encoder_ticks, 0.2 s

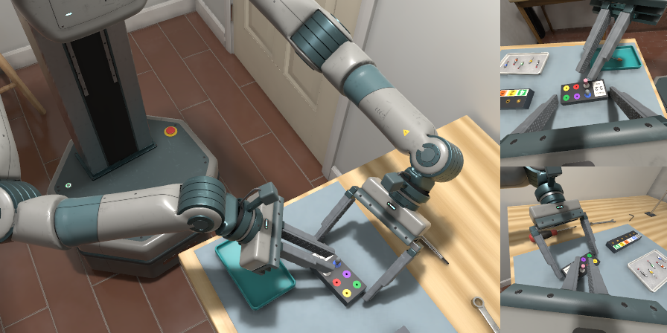R joints 59 18 -60 85 -130 49 9, 795 65 70, 55 60 -58, 74 -67 0, 19. L joints 65 14 -37 38 -97 84 -78, 811 102 21, 3 -70 -71, -100 -4 0, 128. Torso joints 649. Camera 1008 -277 881, -46 36 -82, 60 80 2
2717,2254,1361,3012,568,2609,2153,19,2786,2204,1627,2478,940,3009,1157,128,649

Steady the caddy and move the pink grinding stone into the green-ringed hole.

2717,2254,1361,3013,567,2609,2154,19,2785,2206,1627,2485,940,3010,1162,128,649
